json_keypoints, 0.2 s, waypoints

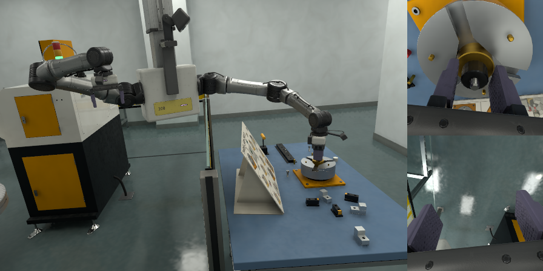R 364 -325 464, 0 0 -100, 0 -100 0, 94. L 579 536 117, 0 0 -100, 68 -73 0, 41. Base. Camera 1503 -335 628, -90 31 -30, 35 93 -9
{"right": {"points": [364.2, -324.5, 583.5, 364.2, -267.6, 463.5, 364.2, -381.6, 463.5]}, "left": {"points": [579.0, 536.2, 236.5, 599.4, 514.1, 116.5, 558.0, 558.4, 116.6]}, "base": [0.0, 0.0, 0.000]}

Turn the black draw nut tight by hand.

{"right": {"points": [364.4, -324.5, 583.2, 364.3, -267.5, 463.2, 364.4, -381.5, 463.2]}, "left": {"points": [578.7, 536.7, 236.3, 607.3, 527.3, 116.2, 549.6, 545.7, 116.4]}, "base": [0.0, 0.2, 0.000]}
